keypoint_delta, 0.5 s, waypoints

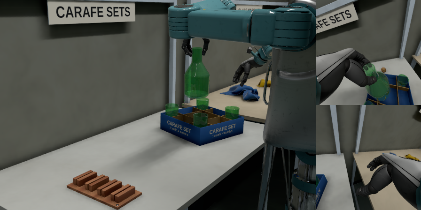R 382 333 1677, -42 91 -6, -14 0 99, 74, tips 15 2 125, 21 91 126, 4 91 126. L 155 167 1434, 12 91 39, 95 0 -30, 32, tips 14 -23 124, 21 -69 125, 4 -70 125. Base. Camera 506, 0 26 97, 100 -1 0

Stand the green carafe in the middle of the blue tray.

R500500500501500495499500504t500499500i501501500m500501500 L528572531489500501519499497t503475493i499518495m501509497 B500499500
